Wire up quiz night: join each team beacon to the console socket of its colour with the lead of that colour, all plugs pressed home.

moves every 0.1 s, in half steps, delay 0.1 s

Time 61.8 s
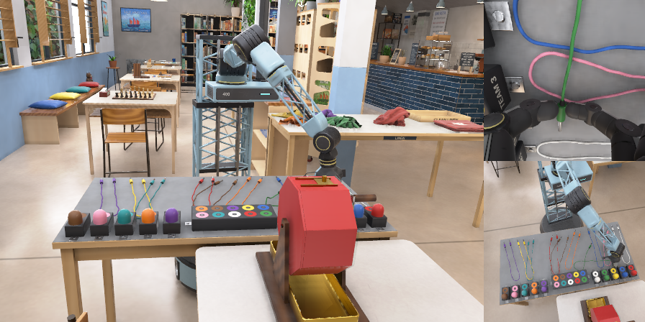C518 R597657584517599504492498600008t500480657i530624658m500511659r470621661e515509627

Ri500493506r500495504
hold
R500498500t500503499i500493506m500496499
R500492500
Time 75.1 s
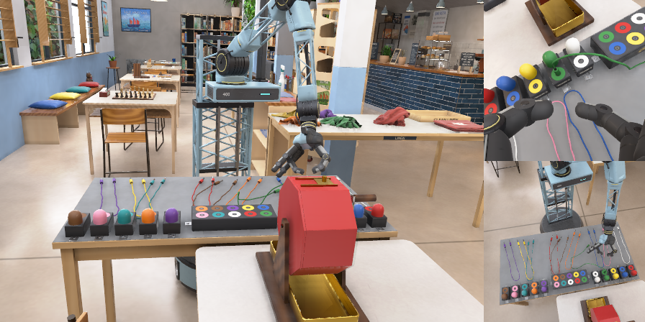C518 R571623586498579439411527537029t500473658i530625657m500525660r470625656e551460663

R470516522531498476500
R477512517524498481500
R479512516523500485500
R477516520527502484500
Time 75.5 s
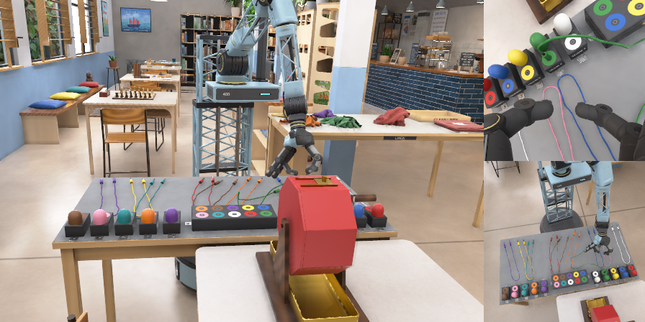C518 R566626590509588453415531542029t500473658i530625657m500525660r470625656e534458656

R471518525531504482500
R462522528534506482500
R464522530534506485500
R472520526529506488500
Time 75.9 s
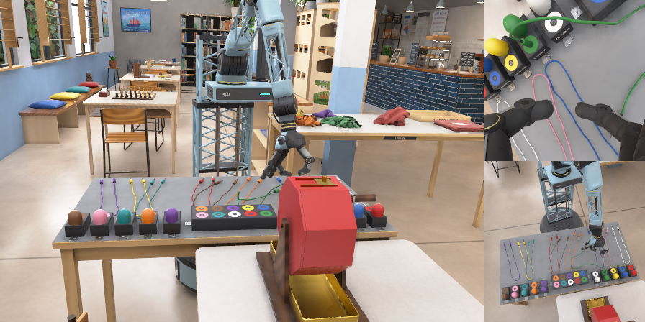C518 R560631597519594473420531552029t500473658i530625657m500525660r470625656e520459651

R473518522525508492500
R471520525525508495500
R468524531528510501500
R462530538533512505500
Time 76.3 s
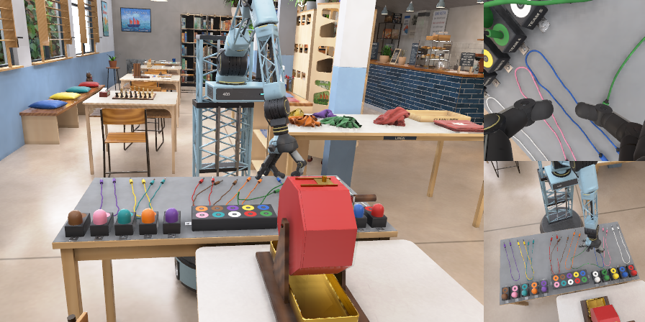C518 R554635602521597489425524562029t500473658i530625657m500525660r470625656e521461649

R458534546533514510500e570528502
R453542552532514515500
R457546550528512516500
R471552543519506511500
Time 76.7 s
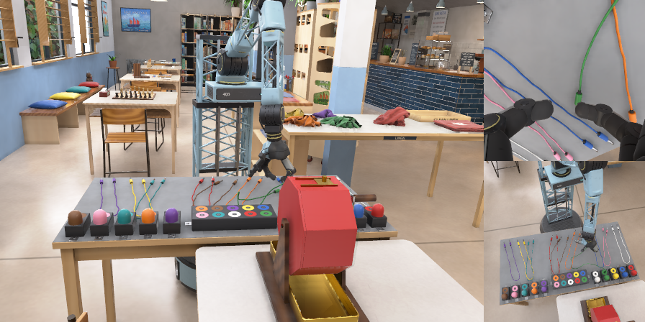C518 R546643613514599509430503572029t500473658i530625657m500525660r470625656e534467649

R485544529509502508500
R493526515
hold
R500500500500500500500
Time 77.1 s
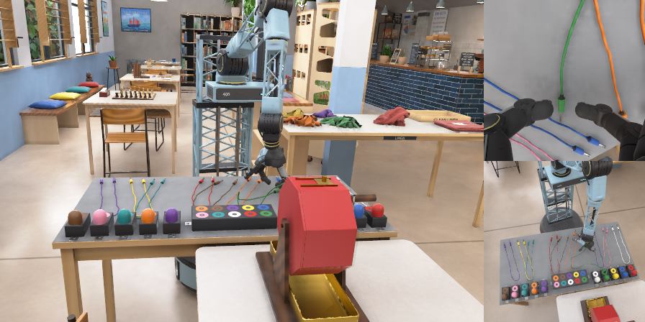C518 R544649617511599513431498573029t500473658i530625657m500525660r470625656e537472647

hold
R500500500
R506506505
R512512510
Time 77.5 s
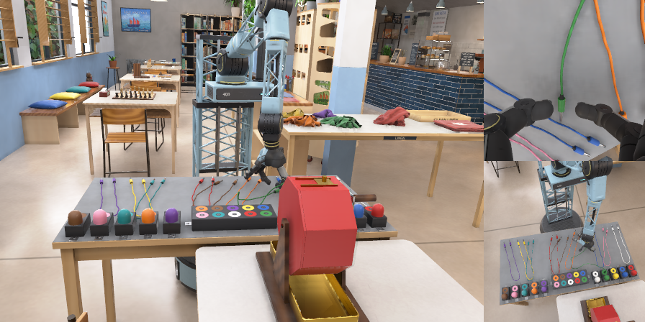C518 R544649617511599513431498573029t500473658i530625657m500525660r470625656e537472647

R514516512
R515514510
R509510508
hold
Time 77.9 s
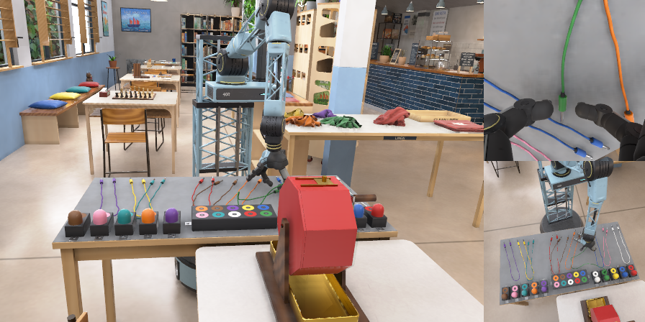C518 R547652619511599513431498573029t500473658i530625657m500525660r470625656e538474646

hold
hold
R500510500t500502500m500497500
R500522500t500505500m500495500
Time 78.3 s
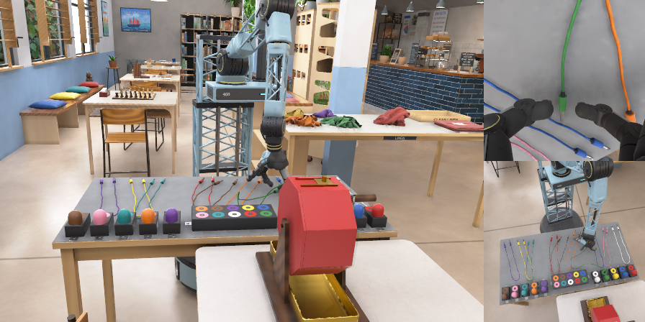C518 R547653619511599513431498573028t500473658i530625657m500525660r470625656e538475646

R500530500m500495500
R501528498t500504500m500495500
R500518500t500503500m500495500
Rt500503500m500495500
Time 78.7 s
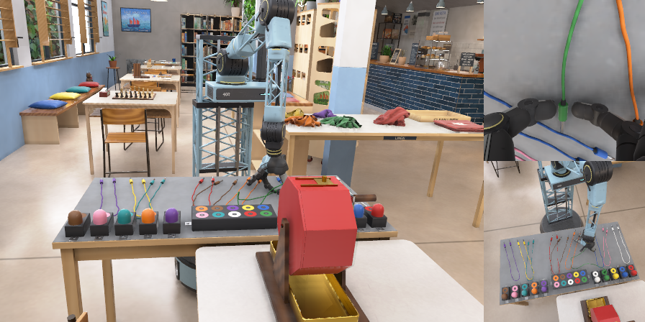C518 R547658619511599513431498573017t500478657i530625657m500518660r470626656e538479644

Rm500495500r500499501
Rt500503501m500495501
Rt500503501m500495501
Rt500500501m500500501
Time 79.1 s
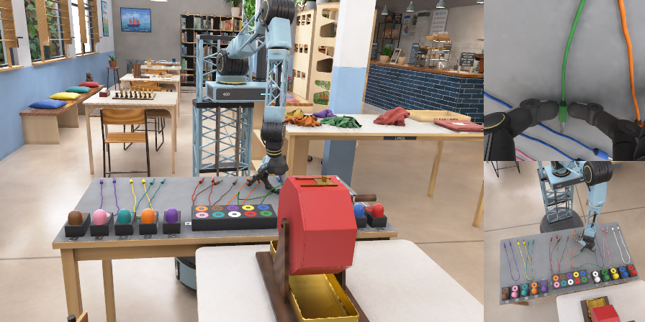C518 R547658619511599513431498572010t500480657i530625657m500513660r470626656e538479644

Rt500500499i500499501m500498499r500497502
Rt500501499i500496504m500495497r500494505
Rt500503498i500492506m500493496r500493506
Rt500503499i500492507r500493506
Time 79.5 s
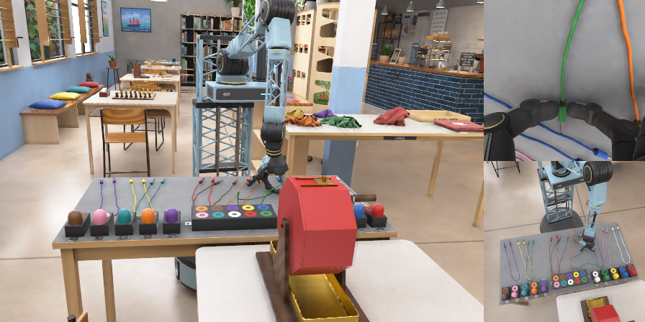C518 R547658619511599513431498573009t500480657i530622659m500512659r470625657e539479644

R500498500t500505499i500492506m500493497r500493506
R501492498i500492506r500493506
R501482498t500504499i500489508m500495498r500492506
R501474498t500503499i500495503m500496499r500492506
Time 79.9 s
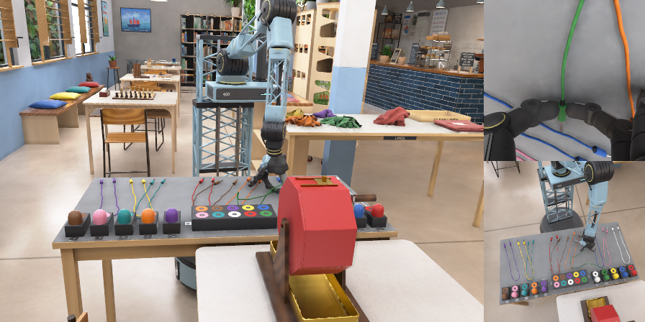C518 R547656619510599514431497573007t500481657i530614666m500511659r470620661e540478644

R500466500i500501499r500492506
R498464499t500504499m500495498r500492505
R500476500t500503499i500505496m500496498r500492505
Ri500506496m500497499r500493504
